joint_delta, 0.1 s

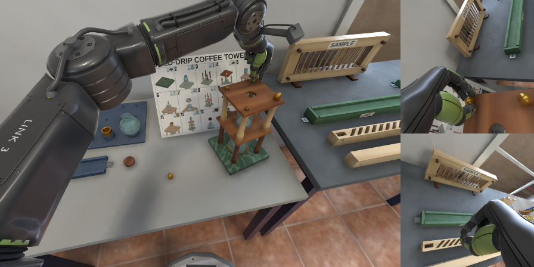R joints 89 64 -49 82 -118 98 -153, 522 -481 1093, -1 0 -100, 94 -35 -1, 0, tips 15 41 123, 18 52 125, 7 44 68, -10 41 61, -22 40 55. L joints 100 -5 -86 54 81 -62 26, 591 -156 1004, 3 -2 -100, -79 61 -4, 10, tips 15 -35 124, 24 -59 125, 6 -61 125, -9 -40 59, -21 -39 54. Torso joints 339. Base. Camera 101 -2 1304, 66 2 -75, 2 -100 0

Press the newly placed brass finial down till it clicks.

R500500500500500500500500t501503499i500498499m500500500r500500500l500500500 L503498503496502497497490t502485495i498507497m500507497r499500498l500500499 B500500500
